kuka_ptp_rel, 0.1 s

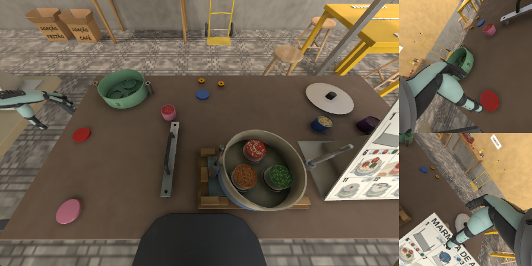R joints 70 140 -34 111 156 -78 23, 400 -410 338, -1 0 -100, 99 17 -1, 81, tips 13 -10 103, 18 89 104, 3 90 105. L joints 77 120 -73 113 141 -46 -22, 464 426 116, 0 -1 -100, -84 54 -1, 75, tips 12 5 104, 18 -83 105, 3 -83 105. Torso joints 129. Base. Head 0 43. Camera 219 0 436, 51 0 -86, 0 -100 0

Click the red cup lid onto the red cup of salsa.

L: PTP_REL {A1 -2.55, A2 -0.73, A3 -0.58, A4 0.78, A5 -5.49, A6 4.72, A7 3.97}
